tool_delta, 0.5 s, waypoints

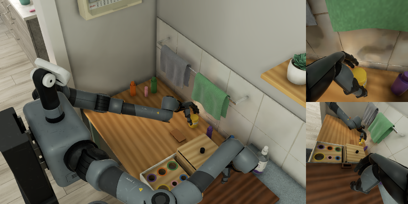R 280 1098 697, -11 98 -17, -2 17 98, 30, tips 17 23 124, 26 70 125, 6 70 125, -15 70 121. L 227 1288 1199, 47 86 -20, -40 1 -92, 77, tips 16 0 124, 28 -93 125, 6 -93 125, -13 -40 66. Base. Camera 1354, 0 70 72, 100 0 0

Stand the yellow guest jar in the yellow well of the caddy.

R500500500500500500499t500500500i500500500m500500500r500500500 L500500500500500500488t500494500i500505500m500509500r500500500 B500500500
